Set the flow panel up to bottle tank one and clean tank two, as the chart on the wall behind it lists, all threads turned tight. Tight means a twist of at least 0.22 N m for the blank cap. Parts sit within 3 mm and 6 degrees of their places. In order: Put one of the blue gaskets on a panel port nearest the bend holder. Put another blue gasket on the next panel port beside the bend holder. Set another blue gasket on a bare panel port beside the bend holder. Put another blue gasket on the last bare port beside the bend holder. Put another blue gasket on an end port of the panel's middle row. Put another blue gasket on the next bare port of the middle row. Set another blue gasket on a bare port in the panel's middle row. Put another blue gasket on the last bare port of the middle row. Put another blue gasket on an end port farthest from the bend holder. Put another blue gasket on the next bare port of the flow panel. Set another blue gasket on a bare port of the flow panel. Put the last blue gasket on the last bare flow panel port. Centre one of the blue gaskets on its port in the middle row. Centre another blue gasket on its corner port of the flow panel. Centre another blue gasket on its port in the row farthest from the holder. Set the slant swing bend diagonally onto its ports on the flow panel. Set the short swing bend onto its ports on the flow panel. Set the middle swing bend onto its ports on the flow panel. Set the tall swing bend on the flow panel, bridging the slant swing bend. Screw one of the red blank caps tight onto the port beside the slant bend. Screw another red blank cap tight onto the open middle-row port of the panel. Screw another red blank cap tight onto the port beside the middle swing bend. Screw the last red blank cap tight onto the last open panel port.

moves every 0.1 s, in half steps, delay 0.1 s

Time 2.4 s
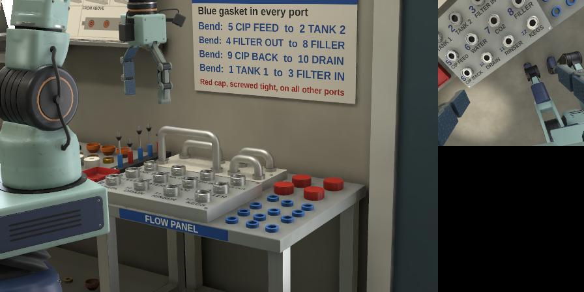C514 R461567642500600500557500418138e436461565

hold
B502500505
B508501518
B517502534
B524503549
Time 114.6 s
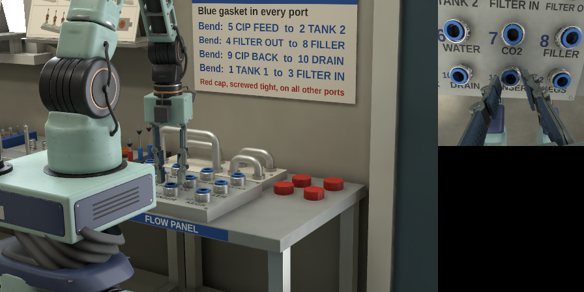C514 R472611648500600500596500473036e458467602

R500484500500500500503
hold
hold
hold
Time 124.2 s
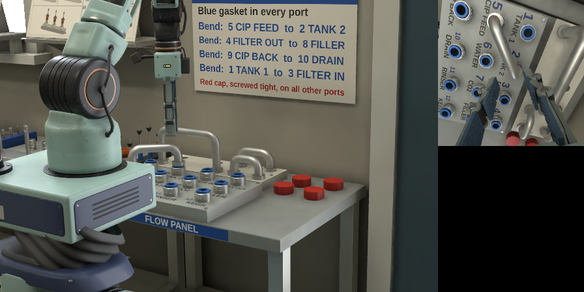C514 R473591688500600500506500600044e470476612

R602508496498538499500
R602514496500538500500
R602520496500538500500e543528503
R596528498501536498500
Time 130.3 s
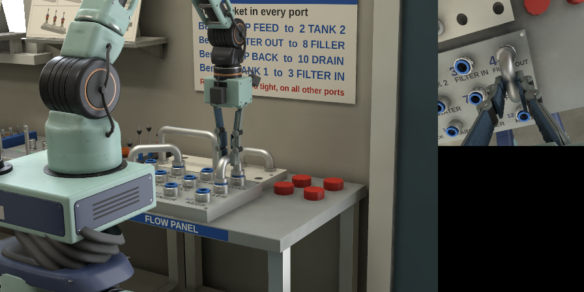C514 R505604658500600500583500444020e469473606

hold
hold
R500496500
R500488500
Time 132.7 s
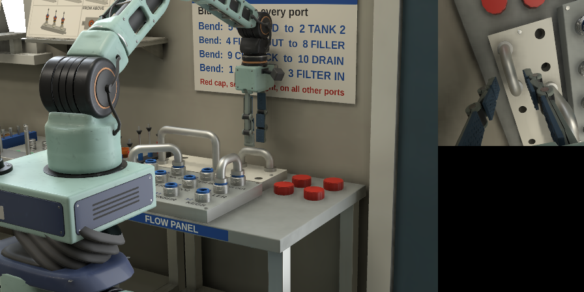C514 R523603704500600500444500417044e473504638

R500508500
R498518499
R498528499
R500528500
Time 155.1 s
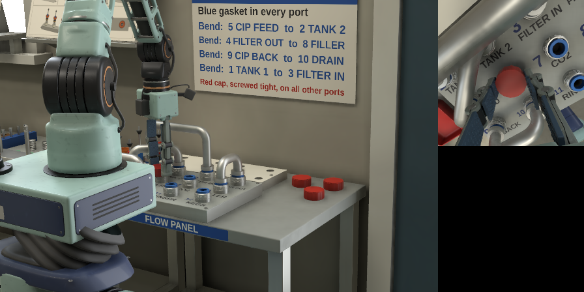C514 R464613675500600500550500413045e446476621

R501506498500608500500
R501506498500606500500
R501506498498608499500
R501506498498608499500
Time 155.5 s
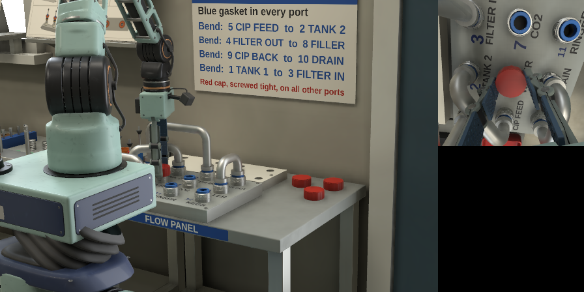C514 R464613675500600500463500407045e437477623

R501506498498608499500
R501506498498606499500
R501506498498608499500
R501506498498608499500
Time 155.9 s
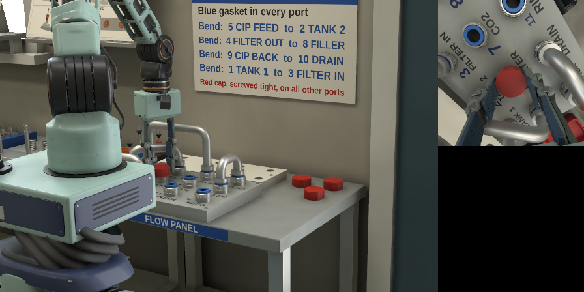C514 R463613675500600501411500454045e431479624

R501506498498606499500
R501506498498608499500
R501506498498598499500
R501506498498562499500
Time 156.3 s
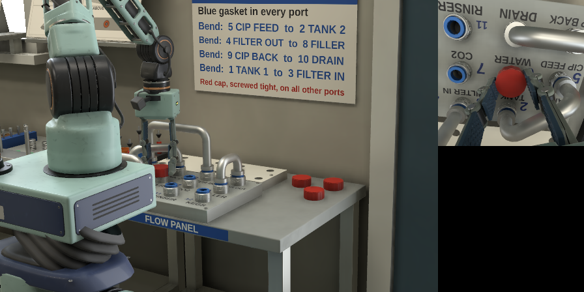C514 R463613675500600501408500538045e421483627

R501506498498524499500
hold
hold
R501506498498500499510
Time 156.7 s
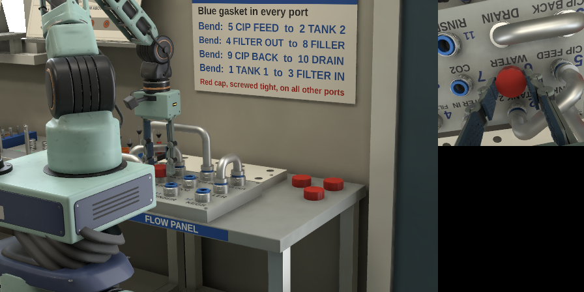C514 R463613675500600501412500547045e420483627

R501506498498500499507
hold
hold
R500500500500494500500
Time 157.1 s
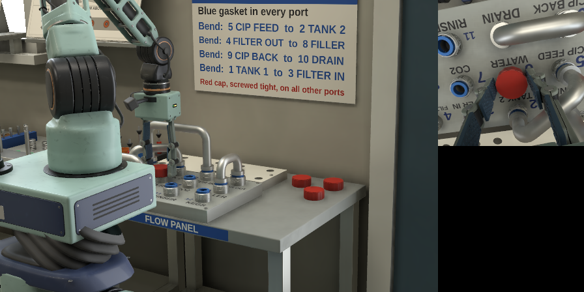C514 R463614675500600500412500547052e420484628

R500498500500458500500
R500496500499418502500
R498496499499398502500
R498496499502396501500
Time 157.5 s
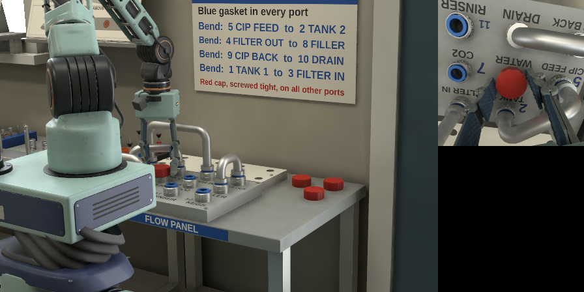C514 R463613675500600500400500498052e426481626

R500498500502396501500
R501500498499398502500
R500500500499398502500
R500498500500398500500
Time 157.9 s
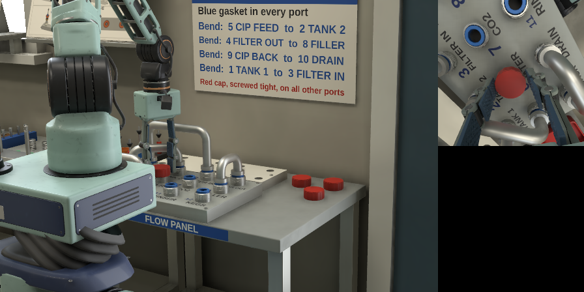C514 R463613675500600500431500427052e434478624

R500498500500398500500
R500500500499396502500
R502500501499398502500
R502500501502398501500
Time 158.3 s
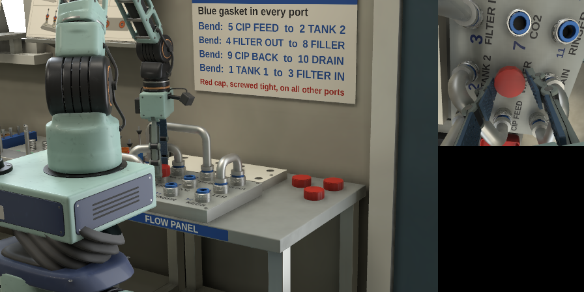C514 R464613675500600500493500400052e439477622

R500500500502398501500
R500500500499398502500
R500500500499398502500
R500500500500396500500
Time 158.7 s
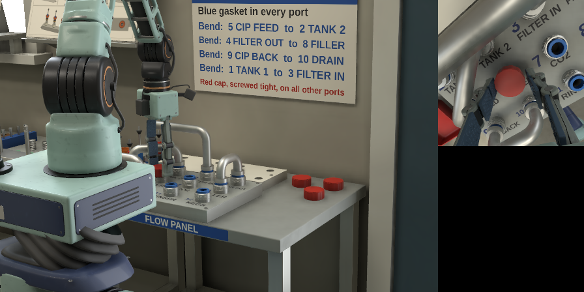C514 R464613675500600500573500431052e448476620

R500498500500398500500
R500500500500398500500
R500500500500398500500
R498500499499398502500
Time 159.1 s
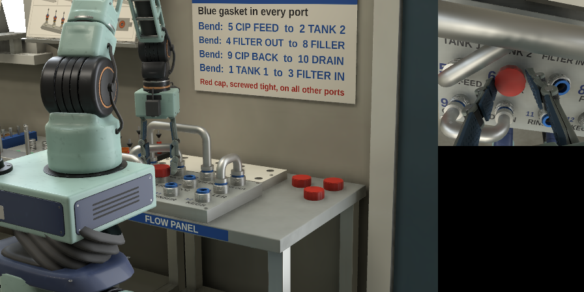C514 R464613675501600500600499503052e455476619

R500500500499398502500
R502500501500398500500
R500500500500396500500
R498500499499398502500
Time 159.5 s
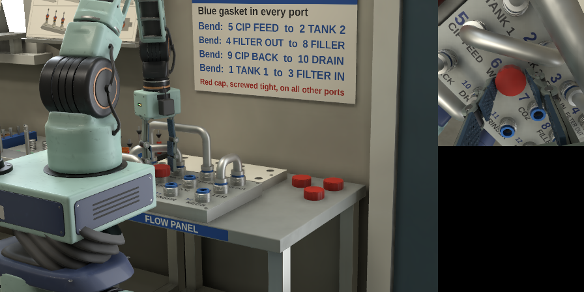C514 R464613675500600500568500573052e462477617

R498500499499400502500
R499500502502396501500
R500502500502396501500
R500502500500398500500
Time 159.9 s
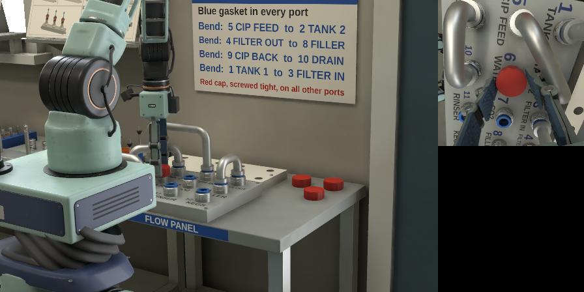C514 R464613675500600500507500600052e467478616

R500500500500398500500
R498500499499396502500
R500500500499398502500
R500500500500402500500
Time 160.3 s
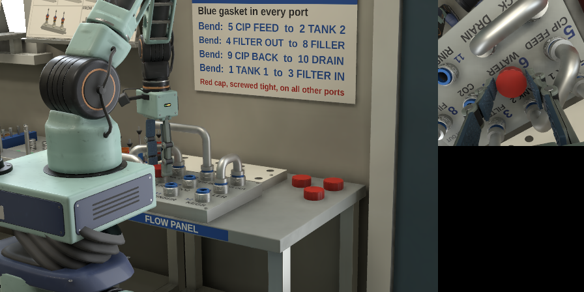C514 R463613675500600500434500575052e475480614

R499500502500426500500
R499500502500456500500
R501500502502480501500
hold
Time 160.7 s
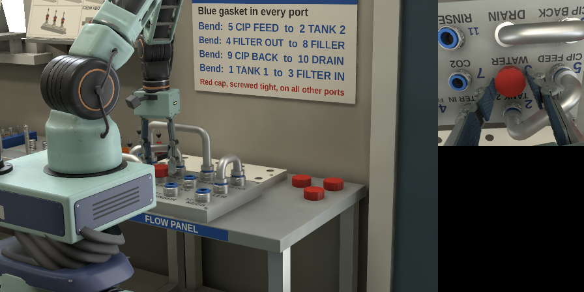C514 R463613675500600500407500536052e481483613

hold
R500500500500502500460
R500500500500502500460
R500500500500500500460
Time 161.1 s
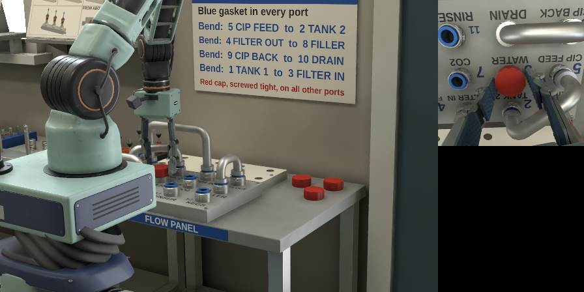C514 R464613675500600500407500536046e481483613

R498500499500500500490
R498502499500508500490
R498502499500544500490
R498502499498584499500
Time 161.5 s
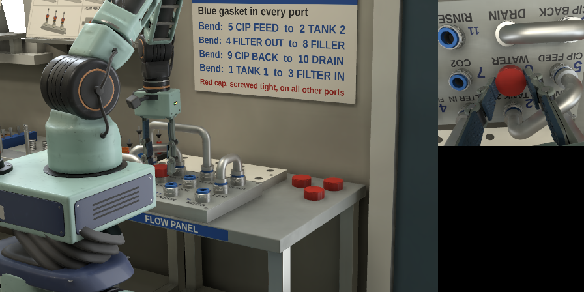C514 R464613675500600500413500549045e480482613

R498502499498602499500
R498502499500606500500
R498502499500606500500
R498502499498604499500
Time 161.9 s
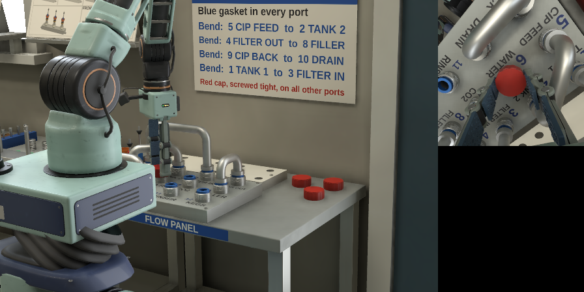C514 R464613675500600500464500593045e474480615

R498502499498604499500
R498502499500606500500
R498502499498608499500
R500502500498606499500
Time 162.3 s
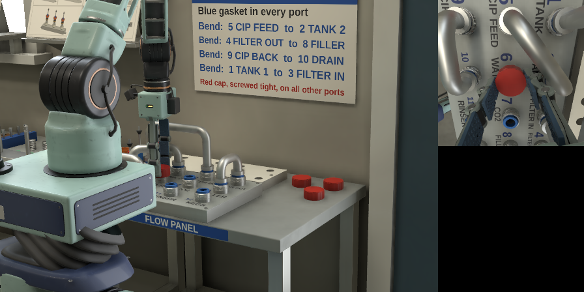C514 R464613675500600500551500586045e464477617

R500502500500604500500
R500502500500606500500
R499502502498606499500
R500502500498604499500
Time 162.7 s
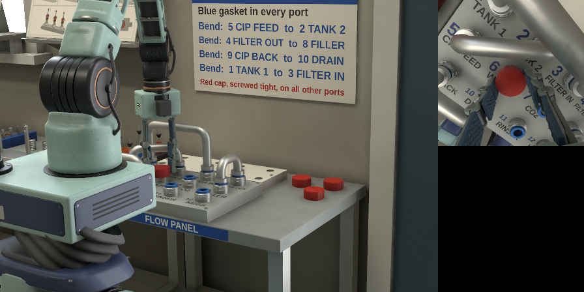C514 R464613675500600500597500524045e457476618

R500502500500604500500
R502502501500604500500
R502502501500606500500
R502502501500604500500
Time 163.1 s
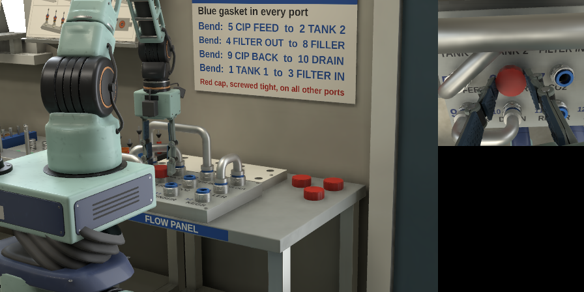C514 R464613675500600500584500446045e450476620

R502502501500604500500
R502502501501606498500
R502502501499606498500
R502504501498606499500
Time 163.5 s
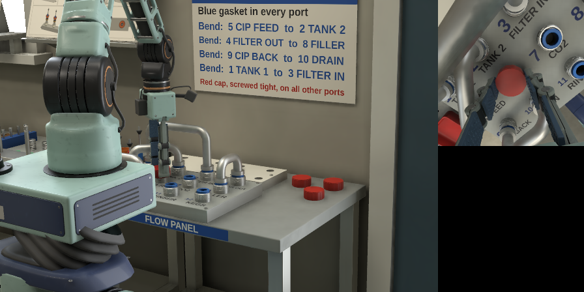C514 R463613675500600500531500405045e445476621

R502504499498606499500
R501504498499604498500
R501504498499604498500
R501504498498604499500
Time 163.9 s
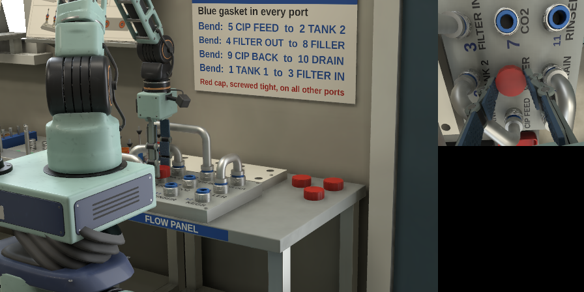C514 R463613675500600501444500417045e436477623

R501504498498604499500
R501504498496604499500
R501504498496604499500
R501504498498604499500
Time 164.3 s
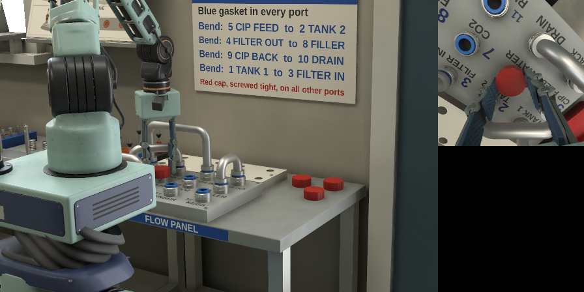C514 R463613675500600501404500473045e430479625

R501504498498604499500
R501504498498598499500
R501504498498560499500
R499504498500520500500
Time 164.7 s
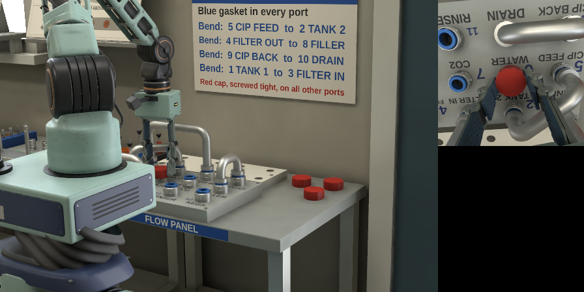C514 R463613675500600500411500546045e421483627

hold
hold
R499504498498498499510
R499504498498498499506
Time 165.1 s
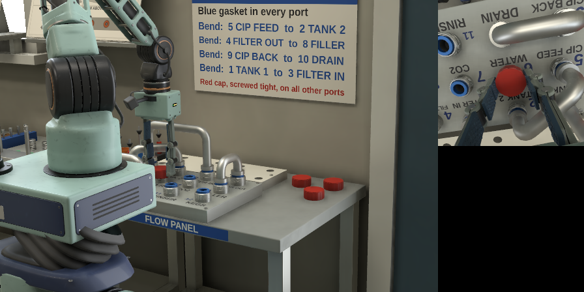C514 R463613675500600501412500548045e421483627

hold
hold
R500500500500492500500
R500500500500456500500
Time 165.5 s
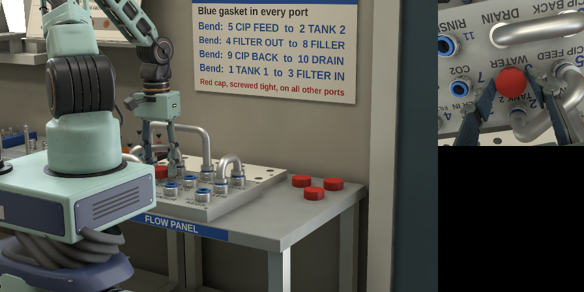C514 R463614675500600500412500547055e420483627

R501498498499418502500
R501496498499402502500
R500498500502396501500
R498498499502396501500
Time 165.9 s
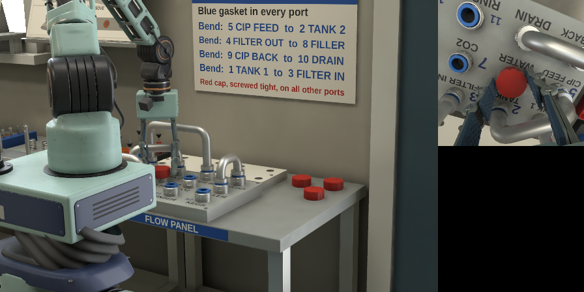C514 R463614675500600500401500487051e426481626

R501498498499398502500
R501500498499398502500
R500500500500398500500
R500500500500398500500
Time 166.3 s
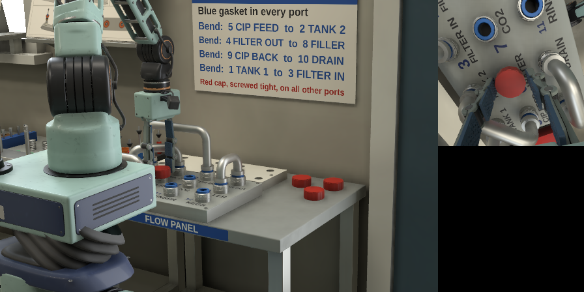C514 R463613675500600500439500421051e434478624

R500500500499398502500
R502500501499398502500
R500498500502398501500
R499498502502398501500
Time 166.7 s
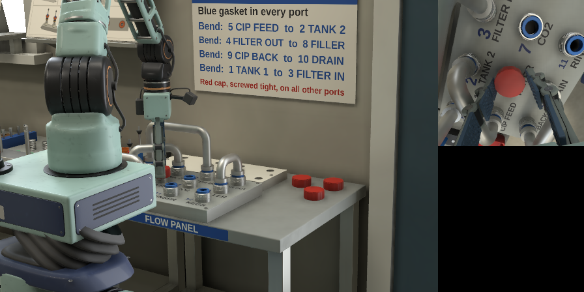C514 R464613675500600500513500401051e441477622

R500500500500396500500
R500500500499398502500
R500500500499398502500
R500500500500398500500
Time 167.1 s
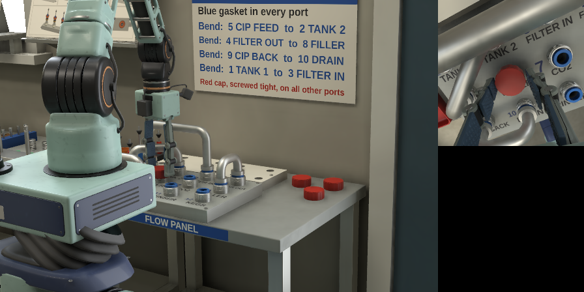C514 R464613675500600500579500439051e449476620

R500500500500398500500
R500500500500398500500
R500500500500398500500
R500500500499398502500
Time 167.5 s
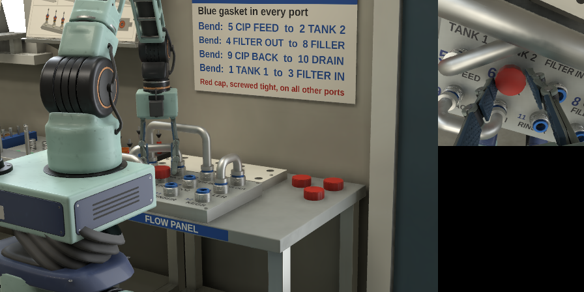C514 R464613675500600500599500512051e455476619

R500500500499398502500
R500500500502398501500
R498500499502396501500
R500500500500396500500e526506495
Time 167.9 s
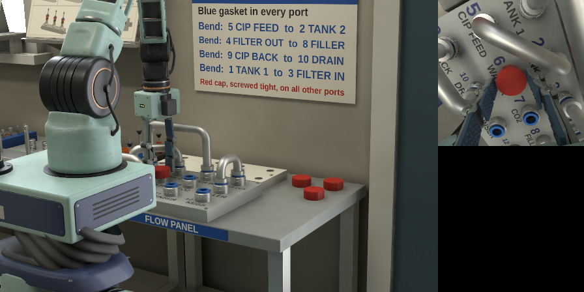C514 R464613675500600500561500579051e462477617

R500502500500398500500
R498502499500396500500
R500500500500398500500
R500500500500398500500
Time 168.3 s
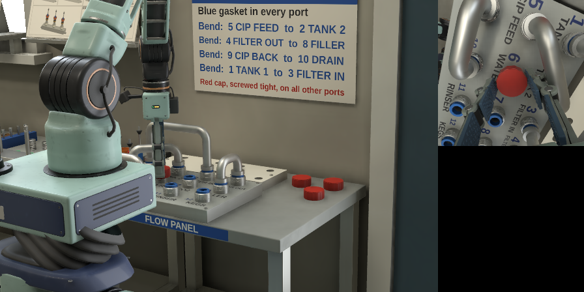C514 R463613675500600500487500599051e469478616

R500500500499398502500
R500500500499396502500
R500500500500404500500
R499500502500428500500
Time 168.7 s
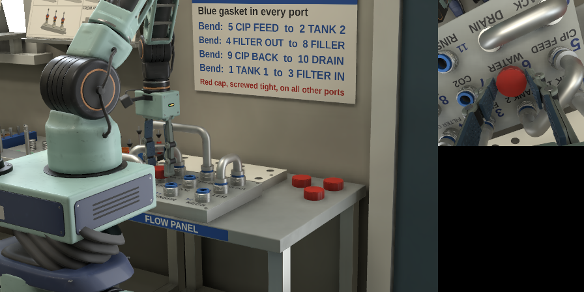C514 R464613675500600500421500561051e477481614

R499500502500456500500
R499500502502480501500
R500500500
hold
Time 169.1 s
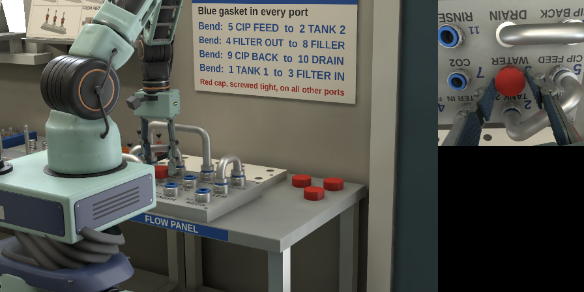C514 R463613675500600500406500535051e481483613

R500500500500502500487
hold
hold
hold
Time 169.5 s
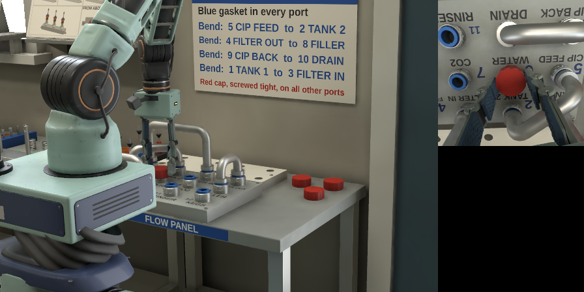C514 R464613675500600500407500536046e481483613

R498500501500506500500
R498500499500544500500
R498500499500584500504
R500502500498602499500
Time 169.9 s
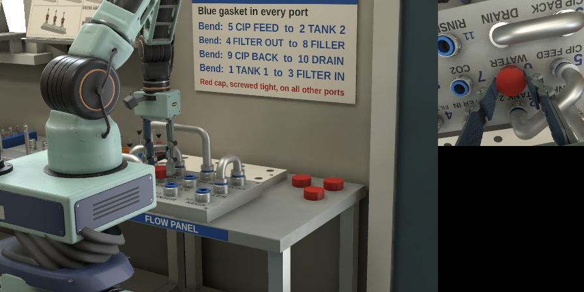C514 R464613675500600500423500564046e478481614

R500502500500606500500
R500502500500608500500
R500502500498606499500
R500500500500606500500
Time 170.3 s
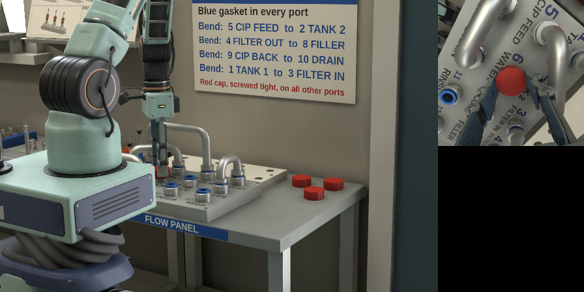C514 R464613675500600500482500598046e472479615

R500500500500606500500
R500500500498606499500
R500500500498606499500
R500500500498606499500
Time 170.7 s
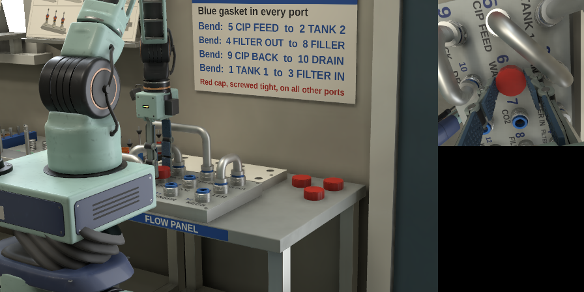C514 R464613675500600500559500580046e464477617

R500500500498604499500
R500500500498606499500
R500500500500604500500
R500500500500606500500
